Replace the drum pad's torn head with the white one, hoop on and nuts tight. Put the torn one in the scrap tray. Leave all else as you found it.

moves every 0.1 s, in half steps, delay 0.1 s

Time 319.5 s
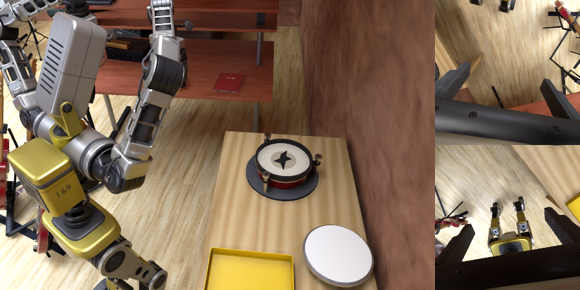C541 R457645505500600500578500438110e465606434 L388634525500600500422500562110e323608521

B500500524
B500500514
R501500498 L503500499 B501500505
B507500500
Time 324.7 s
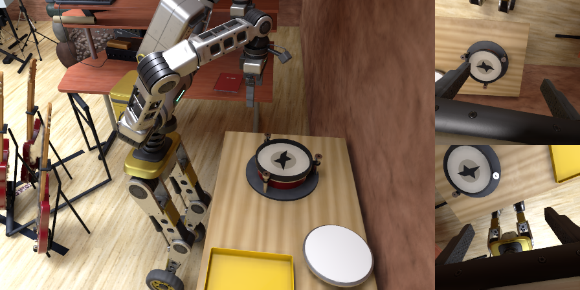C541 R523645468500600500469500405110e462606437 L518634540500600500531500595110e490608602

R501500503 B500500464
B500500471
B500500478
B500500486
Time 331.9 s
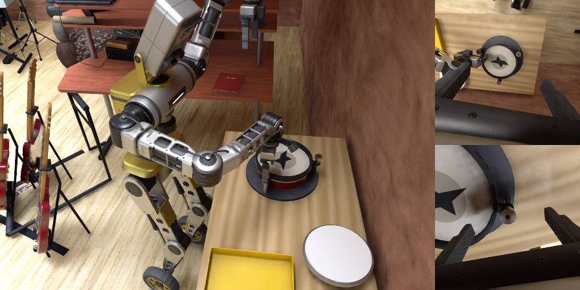C541 R540732477500600500474500403110e488678426 L526634535498599486532514594110e500612601

L551504535467474507500e499542554
L555510540464472508500e498550556
L560516543462470511500e499558557
L564522544459470512500e500566555
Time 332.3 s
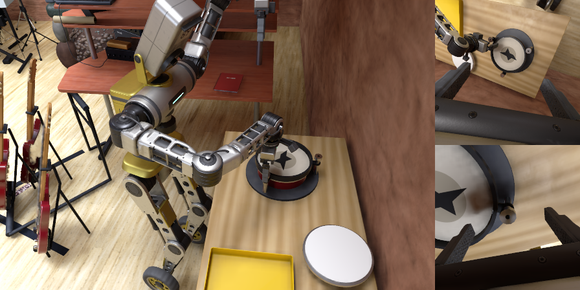C541 R540732477500600500474500403110e488678426 L537635542498592462512538592110e500621612

L569530544458470513500e502574552
L571540541456470517500e505582548
L574550536455470518500e508590543
L574560529454472520500e513594535
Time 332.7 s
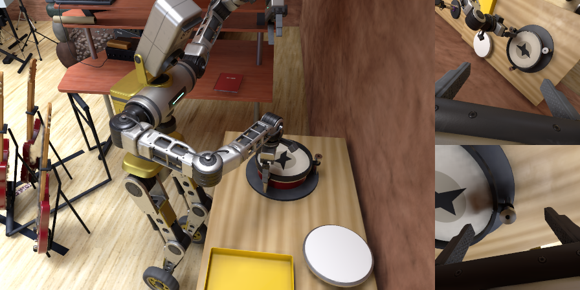C541 R540732477500600500474500403110e488678426 L551641552501576435488565575110e501637623

L574570519454474523500e520602525
L571580508457476527500e521610516
L568592494461480527500e524608504
L565602480467484526500e530608491
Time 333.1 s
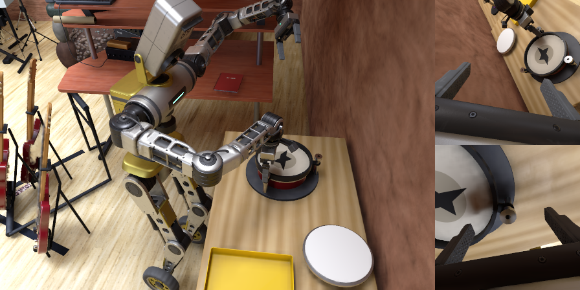C541 R540732477500600500474500403110e488678426 L569658556505547412460582541110e506664629

L562616471477488525500
L555624455486494522500
L546636439497502519500e550588449
L534638425507508514500e553570439
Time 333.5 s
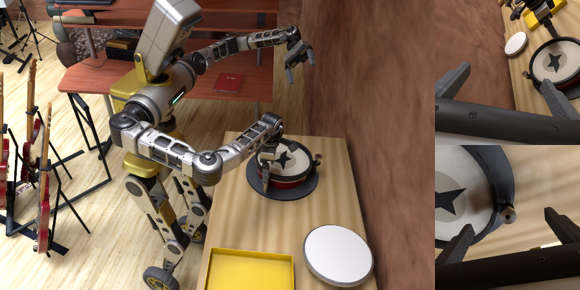C541 R540732477500600500474500403110e488678426 L580680550505534406444579525110e512681624

L522632414518516509500e558554428
L510624407526522507500e559540419
L501614403532526502500e561526413
L494602403535528497500e555514412
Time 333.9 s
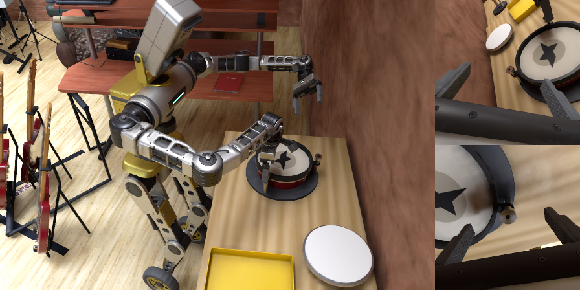C541 R540732477500600500474500403110e488678426 L586708532491543410441571540110e524694608

L490586408538530493500e552498408
L489570417540532490500e549486406
L493556429543530485500e544476409
L497542441544528480500e536470414
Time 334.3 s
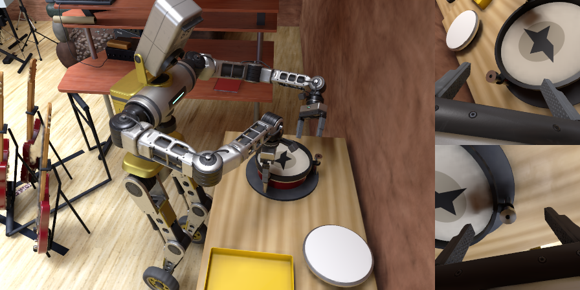C541 R540732477500600500474500403110e488678426 L584727512475566429457558569110e536695588

L505528456543526478500e529462419
L510516466541524477500e525458421
L516504475538520477500e517458430
L521494482537518476500e511460435
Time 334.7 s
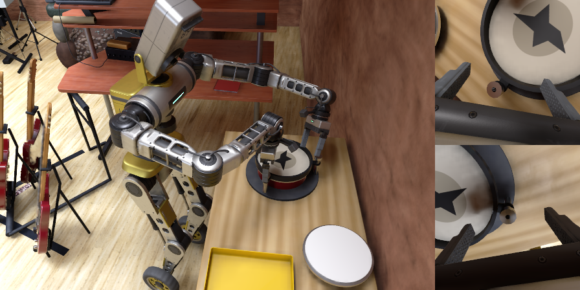C541 R540732477500600500474500403110e488678426 L585734502476588459480537591110e543687570

L524486489534516477500e505462441
L523480494530512476500e504466453
L524478496526510479500e501466462
L520478499521508482500
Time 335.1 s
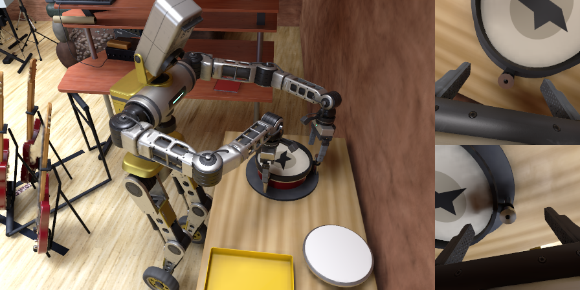C541 R540732477500600500474500403110e488678426 L589732499489598485496514599110e544679558

L517480499516504486500
L513486499511502490500
L507492500509502494500
L504496500
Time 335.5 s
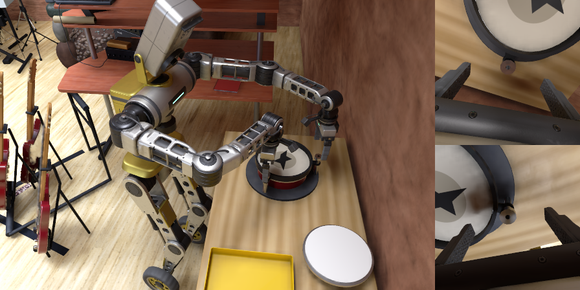C541 R540732477500600500474500403110e488678426 L593727499499600498501502600110e544674552

hold
hold
R497516501500514500460 L497518501497490501460
R494532501500526500460 L494536501497482501460
